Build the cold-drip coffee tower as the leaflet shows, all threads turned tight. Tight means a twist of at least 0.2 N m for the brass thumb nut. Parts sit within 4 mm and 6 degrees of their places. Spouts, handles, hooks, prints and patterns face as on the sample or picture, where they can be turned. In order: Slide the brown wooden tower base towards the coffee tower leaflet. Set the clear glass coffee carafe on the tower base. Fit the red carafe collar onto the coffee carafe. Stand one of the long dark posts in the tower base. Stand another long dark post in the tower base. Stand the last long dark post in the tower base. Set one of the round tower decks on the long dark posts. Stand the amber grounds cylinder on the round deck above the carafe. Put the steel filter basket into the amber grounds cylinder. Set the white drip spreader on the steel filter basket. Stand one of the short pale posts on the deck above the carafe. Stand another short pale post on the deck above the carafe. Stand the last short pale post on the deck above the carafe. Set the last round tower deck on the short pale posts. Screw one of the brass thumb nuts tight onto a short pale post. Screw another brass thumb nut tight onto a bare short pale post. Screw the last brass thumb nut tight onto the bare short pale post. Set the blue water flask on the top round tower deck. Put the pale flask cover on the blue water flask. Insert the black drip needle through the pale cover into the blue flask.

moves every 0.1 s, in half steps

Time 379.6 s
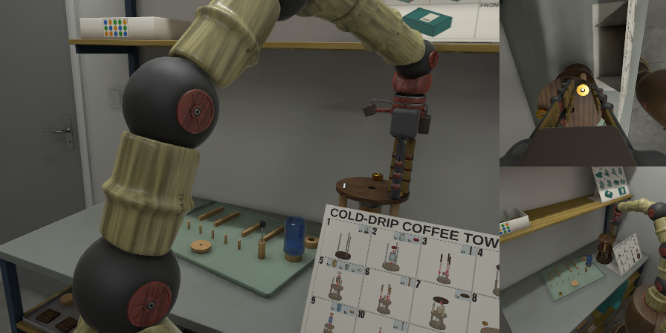C516 R588574465500600501464501407037e510476397

R496496498501392497500
R496494498499392498500
R496496498499390498500
R499498498499390498500
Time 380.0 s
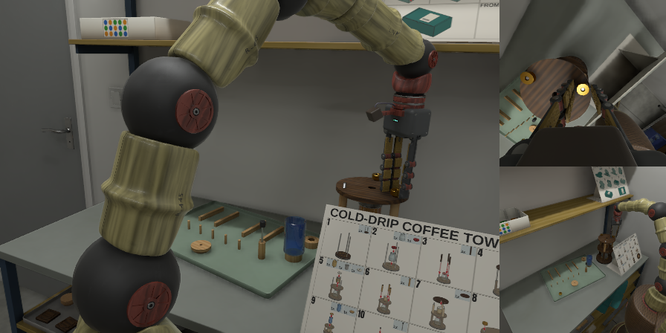C516 R588574465500600501541501409037e510476397

R499498498499392498500
R499496498499392498500
R496496498501392497500
R496496498501392497500
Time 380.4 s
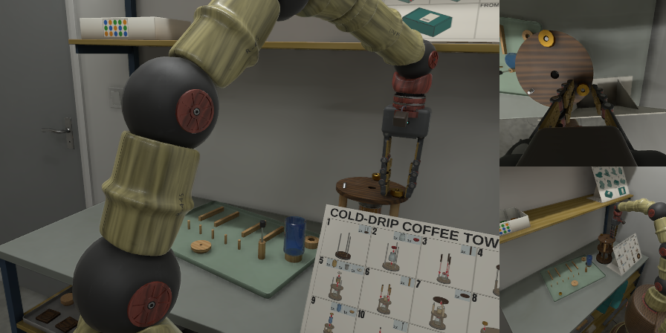C516 R588574465500600501593500464037e510476397

R496496498499392498500
R499496498499390498500
R499496498499390498500
R498496497501392497500
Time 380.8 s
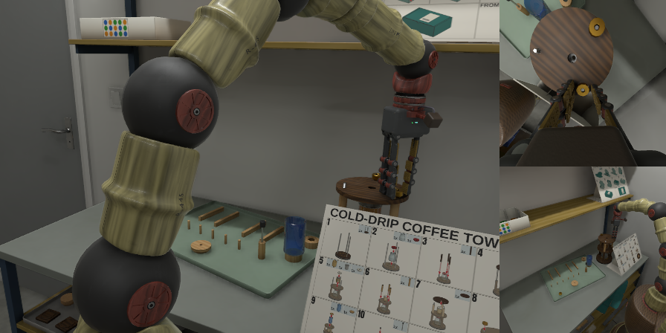C516 R588574465500600500592500540037e510477397

R496496498501392497500
R496496498499398498500
R497496499500434500500
hold
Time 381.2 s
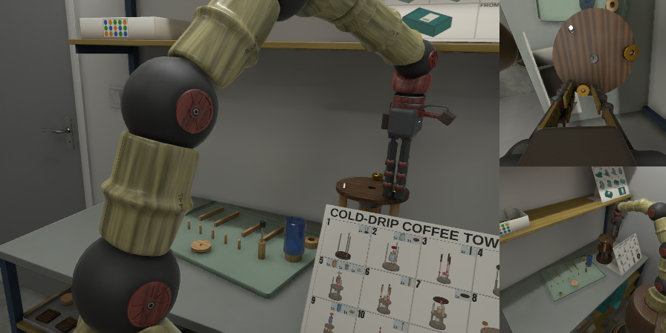C516 R588574465500600501554499584037e510477397

hold
hold
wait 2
R496496498500500500463
R498496497500502500500
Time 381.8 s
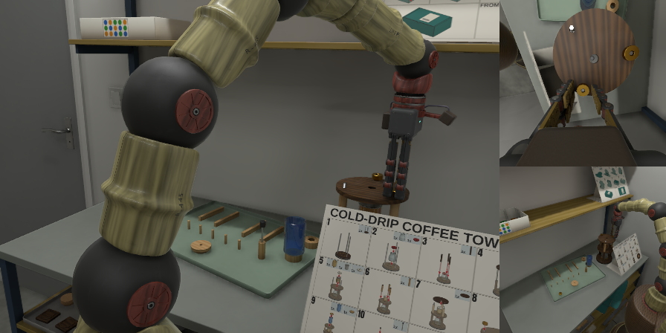C516 R588574465500600501554499584037e510477397

R499496498500506500500
R499496498500514500500
R496496498500548500500
R496496498500584500500
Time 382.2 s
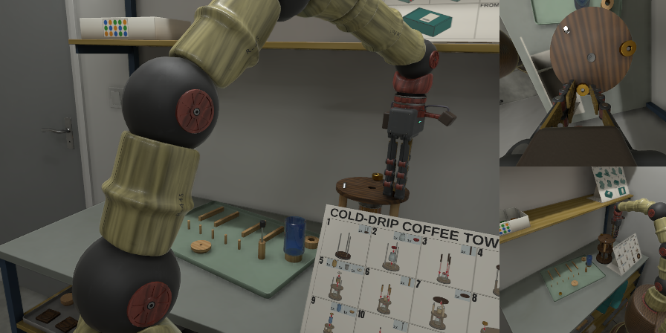C516 R588574465500600501567499574027e510477397

R496496498500604500500
R496496498501608502500
R496496498501608502500
R496496498501608502500
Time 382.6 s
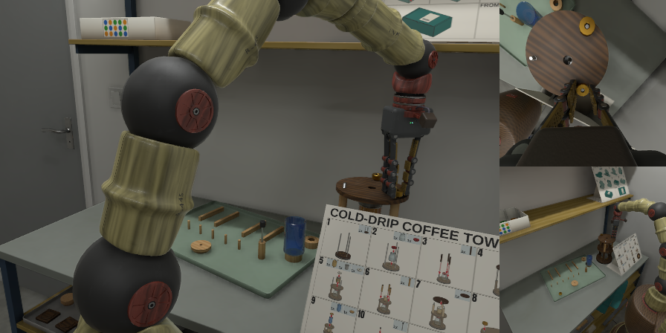C516 R588574465501600501600499508026e510476397

R496496498501610502500
R496496498501610502500
R496496498502610503500
R496498498502610503500
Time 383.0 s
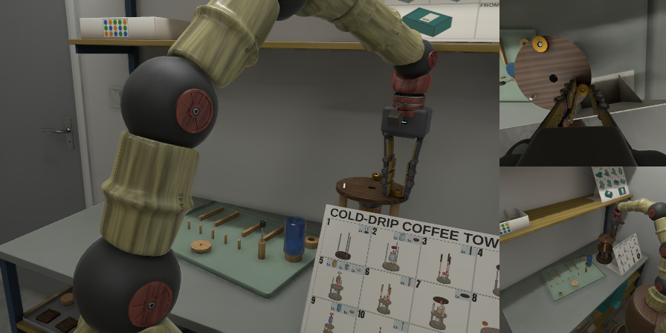C516 R588574465501600501577500436027e510476396

R496498498501610502500
R494498499499608503500
R496498498499608503500
R496496498502610503500
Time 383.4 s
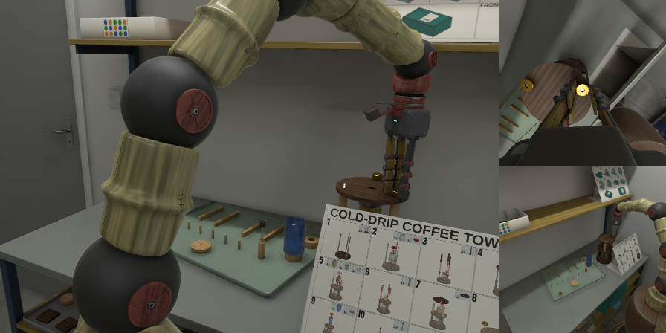C516 R588574465500600500510500401027e510477397

R496496498501610502500
R496496498501610502500
R497496499501608502500
R497496499501604502500
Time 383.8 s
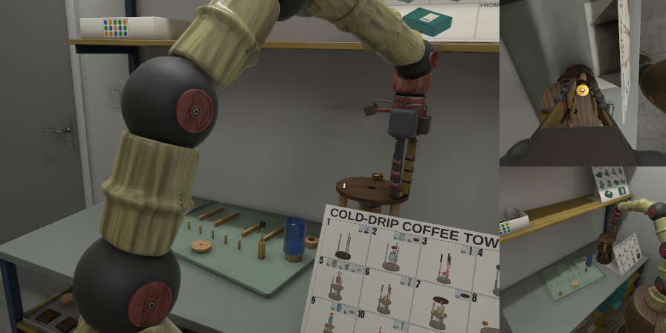C516 R588574465500600501437501422027e510477397

R496496498501580502500
R496496498502552499500
R496496498500530500500
R496496498500518500500
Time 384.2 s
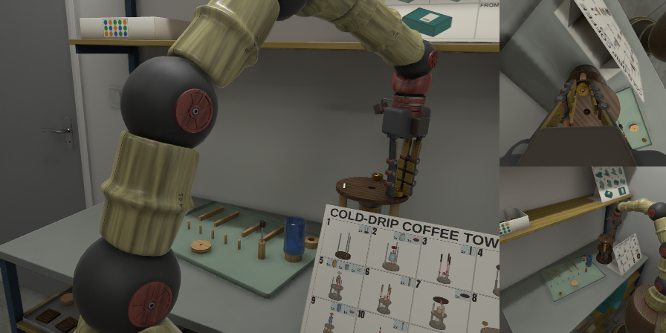C516 R588574465500600501411501455027e510476397

hold
hold
R498496497500522500500
R498496497500542500500
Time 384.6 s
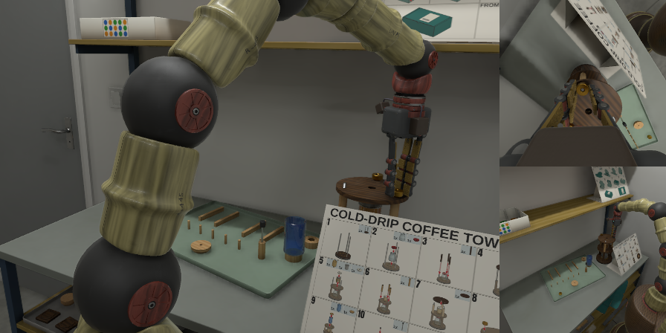C516 R588574465500600501407501463027e510476396

R496496498500540500500
R496496498500522500500
R496496498500510500500
hold
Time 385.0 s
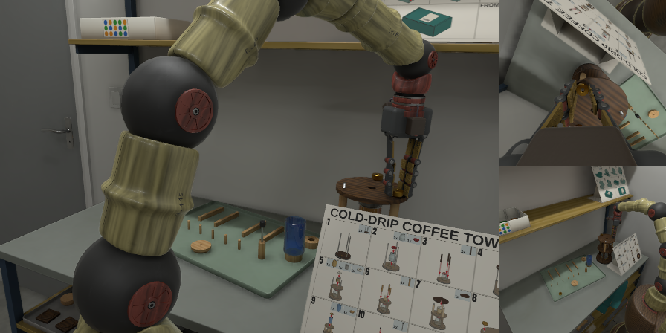C516 R588574465500600501402501481026e510476397

hold
R496496498501522502500
R496496498501542502500
R498496497500538500500
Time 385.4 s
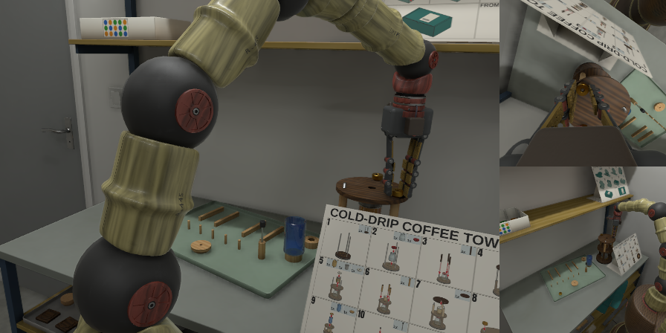C516 R588574465500600501400500495027e510476396

R496496498500524500500
hold
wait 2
R496496498500500500513
hold
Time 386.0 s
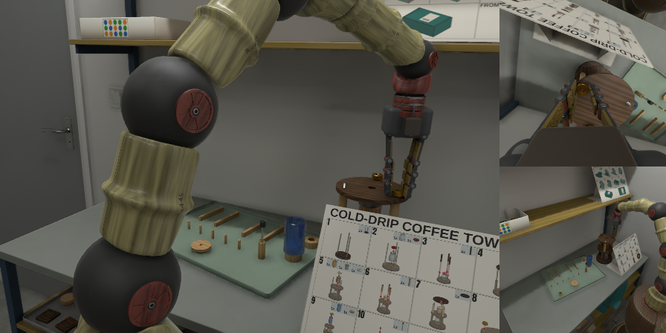C516 R588574465500600501400500505026e510476396

hold
hold
hold
hold
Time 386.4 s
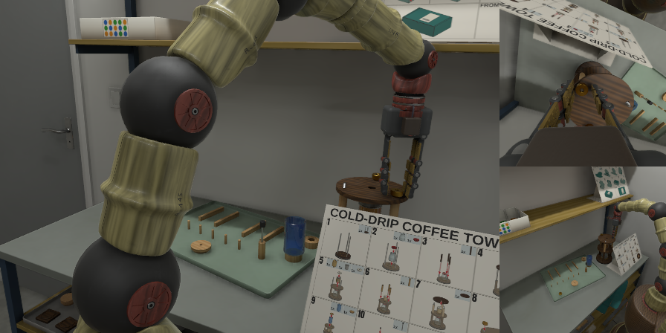C516 R588574465500600501400500506039e510476396

hold
hold
hold
R498496497
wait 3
R497484499500500500505
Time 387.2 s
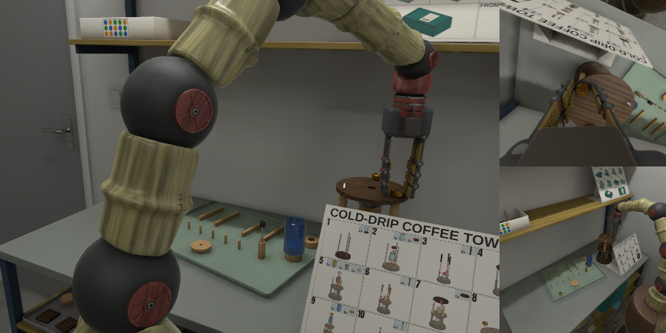C516 R588574465500600501400500505039e510476396

R496470498
R490462500
R478464500
R451468507500496500500
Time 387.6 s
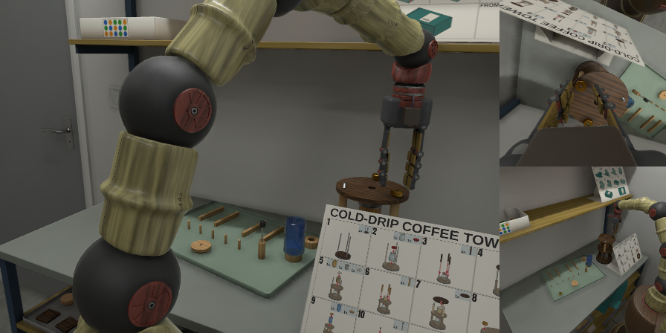C516 R586568465500600501400500505044e508475395

R423470514500490500500
R398476524500480500500
R388484528500472500500
R386498532500466500500
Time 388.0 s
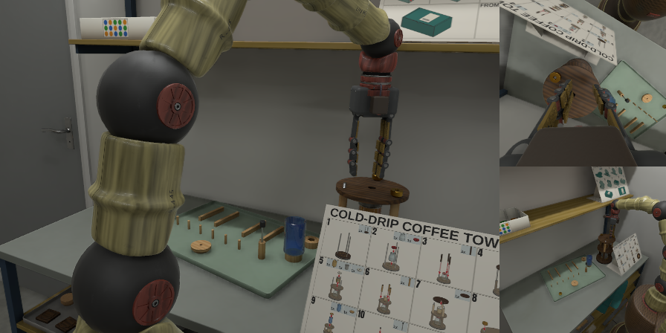C516 R568564470501600501400501493044e497470392

R388506535501462502500
R391514539501460502500
R393520539501458502500
R395526541501458502500
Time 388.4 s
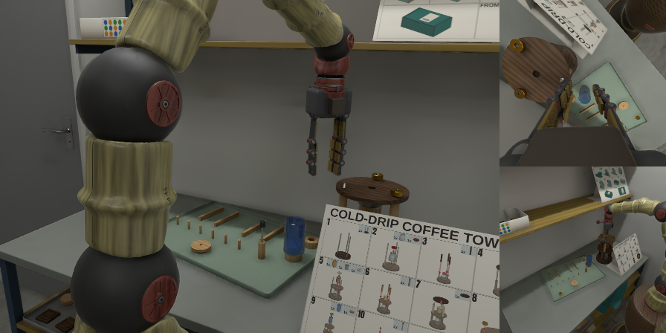C516 R545567478501600501406501465044e488468391

R395530541501460502500
R397534544501460502500
R398538543501460502500
R400540545501460502500
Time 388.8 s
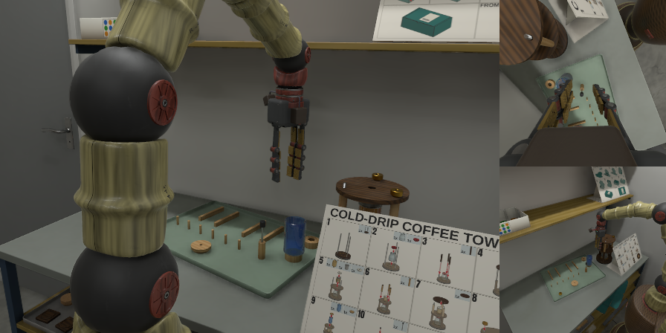C516 R524574487500600501421501439044e483469395

R402540545501460502500
R404542547501460502500
R404544547501460502500
R404544547501460502500
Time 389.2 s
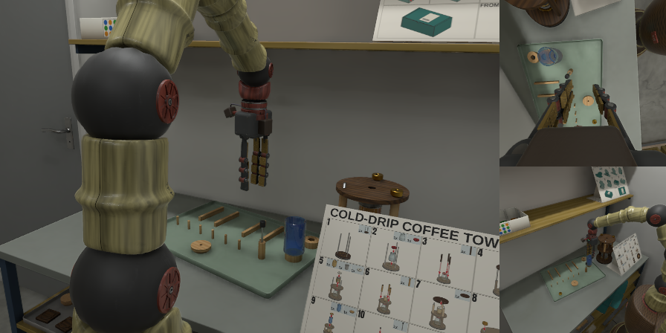C516 R503583497500600501441501419044e478471402

R405544546501460502500
R406544547501460502500
R406546547501458502500
R407544549501458502500
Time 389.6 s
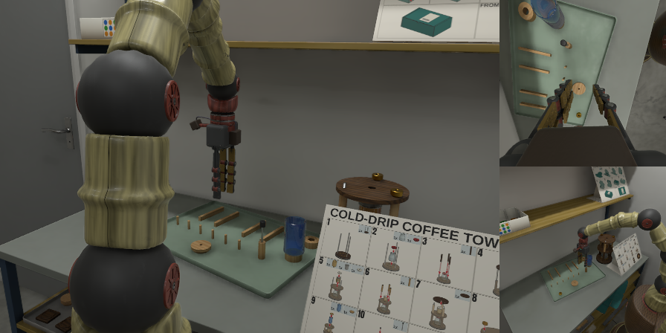C516 R483593506499600500467500405044e473476412

R407544549501460502500
R406542547501460502500
R406542547501460502500
R407542549503460501500
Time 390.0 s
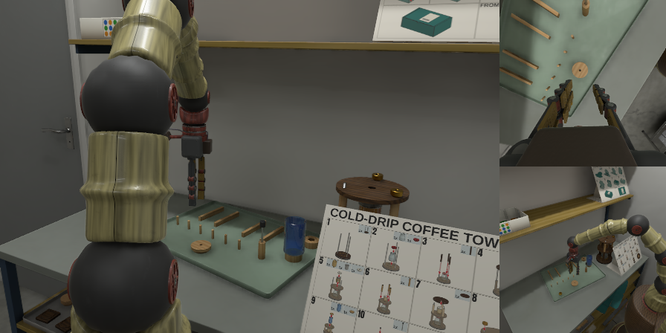C516 R463603517499600499496499400044e466483423

R407544549503460501500
R409548548502460499500
R412554546502462499500
R423564540501468502500
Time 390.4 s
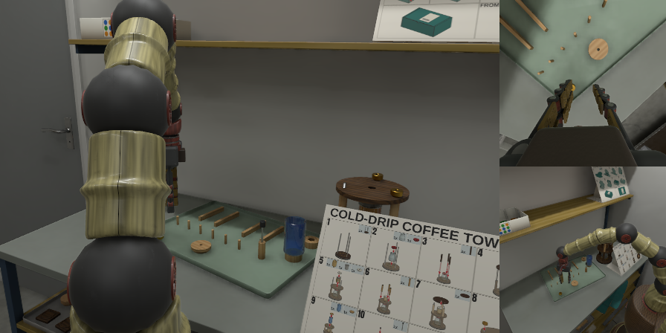C516 R444613527501600499524499403044e457493434

R438568533501476502500
R461566522501486502500
R479558512504494502500
R493542505504498502500
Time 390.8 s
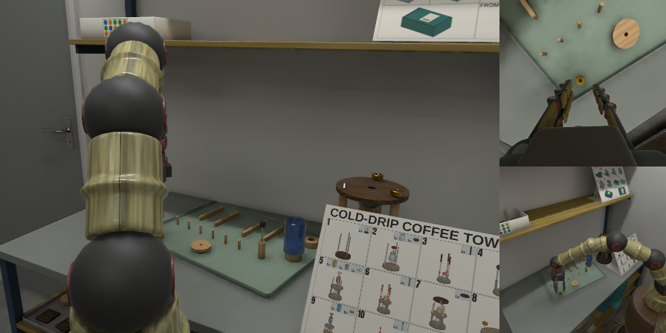C516 R434627532500600499536499407044e451502442

R500524500
R502508499
R502502499
hold
